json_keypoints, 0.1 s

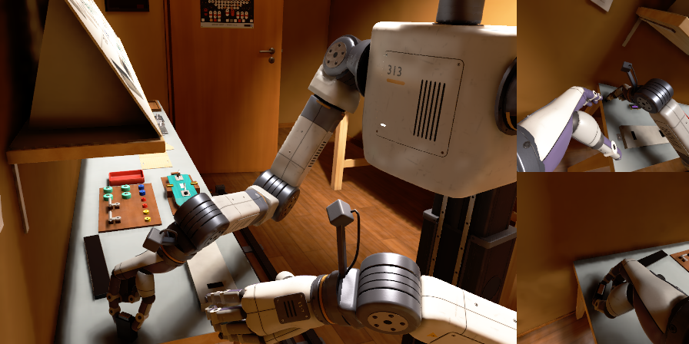R 608 -145 839, 29 20 -93, 57 -82 0, 14, tips 15 26 124, 15 66 125, 7 44 66, -10 40 58, -21 40 53. L 463 25 957, -15 -87 -47, -99 12 11, 96, tips 15 12 123, 21 -106 124, 4 -106 125, -13 -107 122, -28 -104 102. Base. Camera 735 486 1347, -49 -80 -36, -86 51 2
{"right": {"points": [572.4, -169.5, 950.8, 598.0, -131.1, 838.7, 617.2, -158.8, 838.7], "thumb": [15.1, 26.3, 124.2], "index": [14.9, 66.3, 125.2], "middle": [6.6, 43.7, 66.4], "ring": [-9.6, 40.4, 58.5], "little": [-21.4, 40.2, 53.0]}, "left": {"points": [481.4, 129.6, 1012.9, 405.6, 32.2, 962.7, 520.1, 18.5, 950.4], "thumb": [15.0, 12.0, 123.1], "index": [21.1, -105.6, 124.2], "middle": [4.0, -106.2, 125.3], "ring": [-12.6, -106.9, 121.5], "little": [-28.1, -104.4, 102.2]}, "base": [0.0, 0.0, 0.000]}

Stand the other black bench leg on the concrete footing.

{"right": {"points": [561.6, -173.8, 962.6, 589.7, -139.8, 850.5, 601.8, -155.7, 850.5], "thumb": [17.0, 47.9, 117.3], "index": [18.1, 45.8, 118.5], "middle": [6.6, 43.7, 64.0], "ring": [-9.7, 40.9, 57.4], "little": [-21.3, 41.0, 51.4]}, "left": {"points": [481.3, 129.6, 1012.9, 405.5, 32.2, 962.7, 520.0, 18.5, 950.4]}, "base": [0.0, -0.1, 0.000]}
